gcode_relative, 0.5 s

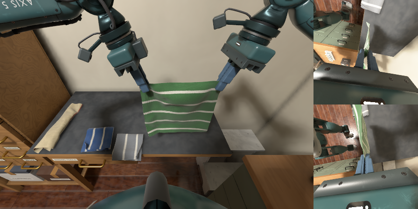R 415 -176 1178, -1 27 -96, 100 1 -1, 2. L 413 34 1178, 0 -37 -93, 100 0 0, 11. Base. Head 0 42. Camera 114 0 1378, 74 0 -67, 0 -100 0

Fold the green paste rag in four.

T1 G91 G1 X-44.6 Y-7.6 Z-37.3 A1.7 B-0.2 C-0.2 S4.0
T2 G91 G1 X-44.5 Y0.2 Z-37.6 A1.7 B0.4 C0.1 S5.5
